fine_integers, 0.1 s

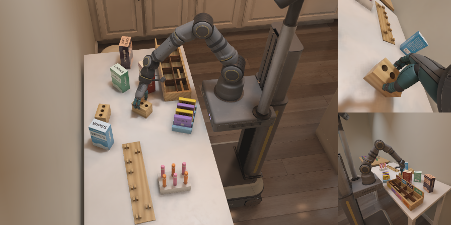R 496 -10 64, 1 0 -100, 67 74 0, 49, tips 13 8 104, 18 69 105, 3 69 105. Base. Camera 539 1170 1373, -10 -64 -76, -99 14 1
49623,-989,6359,11250,29256,-7,4884,1283,753,10450,1770,6866,10515,332,6930,10513,0,0,0

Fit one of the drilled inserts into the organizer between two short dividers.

49627,-983,6372,11251,29256,-11,3409,1576,4351,9501,1704,4366,9917,341,5645,10228,0,2,1
